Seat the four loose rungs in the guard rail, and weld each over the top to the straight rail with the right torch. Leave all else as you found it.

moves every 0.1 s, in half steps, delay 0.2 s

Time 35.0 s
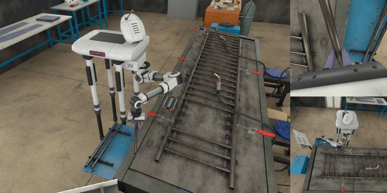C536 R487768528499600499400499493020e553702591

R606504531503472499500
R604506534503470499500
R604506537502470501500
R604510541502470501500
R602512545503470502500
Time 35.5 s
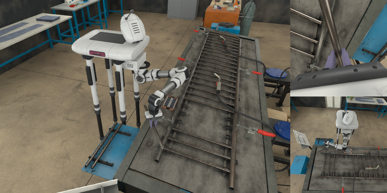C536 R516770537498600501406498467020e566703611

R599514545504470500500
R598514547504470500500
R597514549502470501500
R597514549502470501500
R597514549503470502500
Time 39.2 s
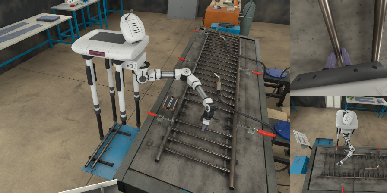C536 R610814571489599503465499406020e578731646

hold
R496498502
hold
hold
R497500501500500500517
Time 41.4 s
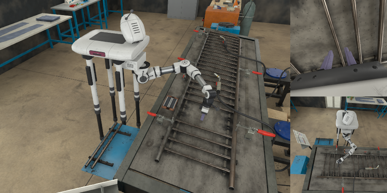C536 R601779569491600503456499410037e575710652

R400478468498534499500
R396488466497534498500
R396492466496534500500
R396492466497534501500
R396492466498534499500
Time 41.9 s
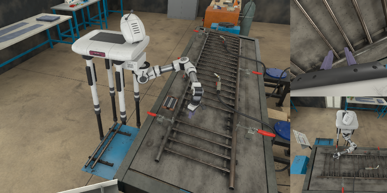C536 R574771561494600503432499427037e574705648

R396492466497534498500
R396492466497534498500
R397492469498534499500
R397494469498534499500
R395496468496534500500
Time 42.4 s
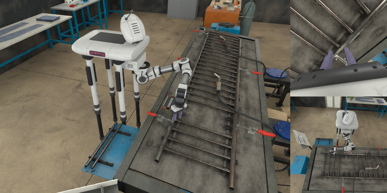C536 R547769552497600502412499452037e572702636

R393498471496532500500
R393500478498530499500
R393502483498530499500
R392506484497528501500
R393508487497526501500
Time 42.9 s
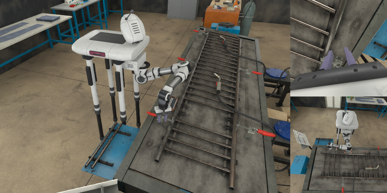C536 R518768545499600501402499481037e568700618

R391512493498526499500e468506423
R391514498498524499500
R391518500500522500500
R394520504500520500500
R393522509499518502500
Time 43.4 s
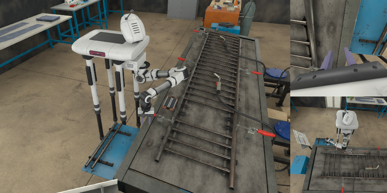C536 R489771543500600499400500505037e558701597

R394526511499518502500
R394528514500516500500
R394526514500516500500
R394526514499516502500
R395526517499516502500
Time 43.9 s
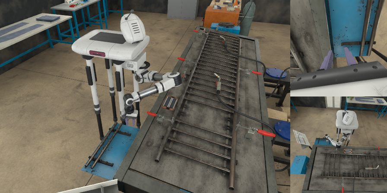C536 R460778546500600499402500521037e541703578

R402526517500516500500
R419522513500512500500
R440516510499508502500
R466508505499504502500
hold
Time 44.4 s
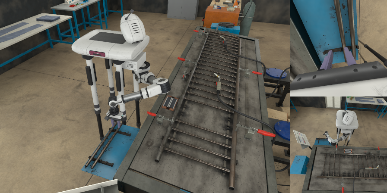C536 R435785550500600499406500534037e521707565

hold
hold
hold
hold
hold
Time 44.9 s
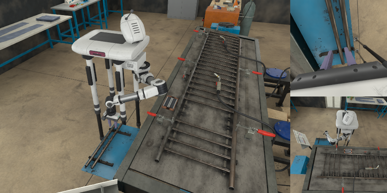C536 R433785551499600499406500535037e520707565

R491518473
R481538448
R473554426
R471560418500502500500
R474564425
R479564440
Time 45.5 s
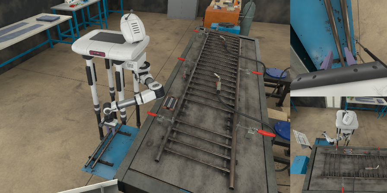C536 R428795536500600499406500535037e512715560

R487558461
R493546481
R497526493
hold
hold
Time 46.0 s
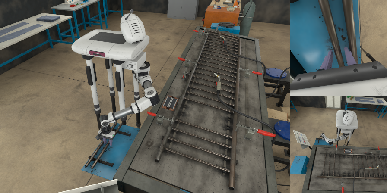C536 R424809527500600499407500536037e506724557

R500500500499500502464
hold
hold
hold
hold
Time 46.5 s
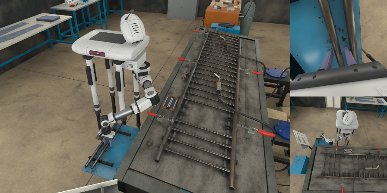C536 R424809527499600499407499536024e506724557

hold
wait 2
R500466500
R500432500
R500402500
R503390502
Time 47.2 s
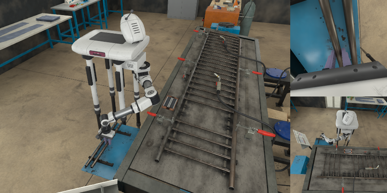C536 R424802527499600499407499536020e507720558

R517386499501496498500
R536394499501492498500
R563414501500488500500
R586438502500484500500
R603462501502480501500
